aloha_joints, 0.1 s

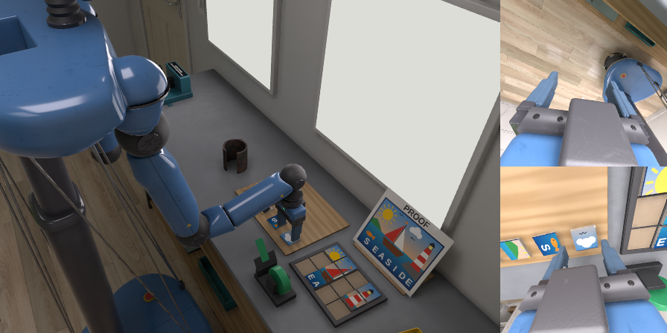R joints 8 7 102 0 -109 -5, 470 -271 53, 0 -1 -100, -5 -100 1, 64. L joints 75 0 100 0 -100 -60, 173 561 -4, 0 1 -100, 26 -97 -1, 94. Torso joints 697. Base. Camera -151 -965 1092, 43 63 -64, 83 -56 1
[1.309, 0.001, 1.752, -0.001, -1.747, -1.049, 1.00, 0.138, 0.124, 1.786, -0.006, -1.909, -0.092, 0.69, 0.697, 0.000, 0.000, 0.000]

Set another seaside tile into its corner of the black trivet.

[1.309, 0.001, 1.752, 0.000, -1.747, -1.049, 1.00, 0.034, 0.132, 1.759, 0.003, -1.891, 0.005, 0.69, 0.697, 0.000, 0.000, 0.000]
